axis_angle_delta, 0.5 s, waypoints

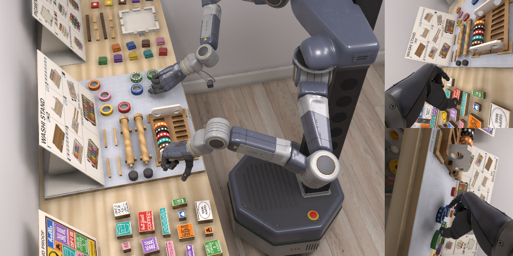R 541 -126 42, 60 -52 -60, 66 75 0, 39, tips 15 10 124, 15 83 125, 7 44 74, -10 40 66, -21 39 59. L 521 369 162, 22 26 -94, -75 66 0, 34, tips 15 -13 124, 15 -80 126, 6 -44 74, -10 -40 66, -21 -39 60. Base. Camera 567 1299 1476, -7 -64 -77, -99 13 -2

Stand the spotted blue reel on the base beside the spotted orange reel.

right position: 0.2 0.0 -1.6; rotation: 0.44 -0.89 0.14 0.4; gripper: 2.6; thumb: 0.0 0.8 0.0; index: 0.0 -1.1 0.0; middle: 0.0 0.0 0.0; ring: 0.0 0.0 0.0; little: 0.0 0.0 0.0
left position: 0.0 0.0 0.0; gripper: 3.4; thumb: 0.0 0.0 0.0; index: 0.0 -0.1 0.0; middle: 0.0 0.0 0.0; ring: 0.0 0.0 0.0; little: 0.0 0.0 0.0
base: 0.0 0.0 0.0
